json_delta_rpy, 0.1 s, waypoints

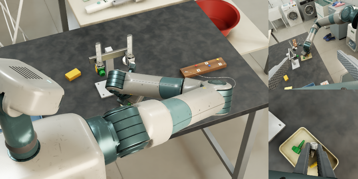R 496 -482 22, 22 -41 -88, -88 -47 0, 18. L 467 61 584, -21 -83 -51, -95 31 -11, 128. Camera -565 27 1329, 63 -29 -72, -43 -90 -1

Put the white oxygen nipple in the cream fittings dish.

{"right": {"position": {"x": 0.1, "y": -0.2, "z": 0.0}, "grip": 0.23}, "left": {"position": {"x": -0.2, "y": -0.9, "z": -0.1}, "rotation": {"roll": 0.0, "pitch": -0.1, "yaw": 0.0}}}
